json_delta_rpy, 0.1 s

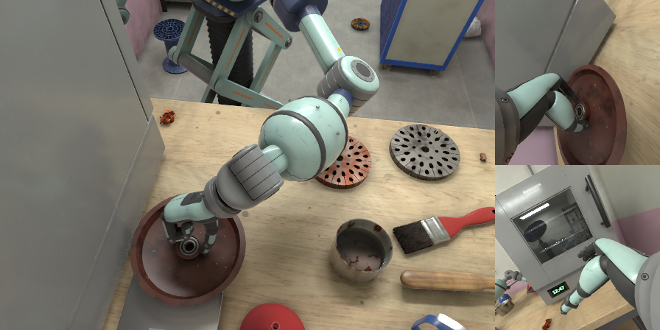R 447 -85 224, 5 93 -36, 96 5 27, 96, tips 15 -12 123, 21 106 124, 4 106 125, -13 107 122. L 602 515 64, 37 17 -91, -44 90 -1, 27, tips 16 -18 124, 16 -74 125, 7 -45 63, -10 -43 55. Camera 685 761 650, -39 -41 -83, -70 72 -2

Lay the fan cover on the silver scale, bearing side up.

{"left": {"position": {"x": 7.2, "y": 3.1, "z": -8.4}, "rotation": {"roll": 0.4, "pitch": 0.0, "yaw": 0.9}, "grip": 0.12}}
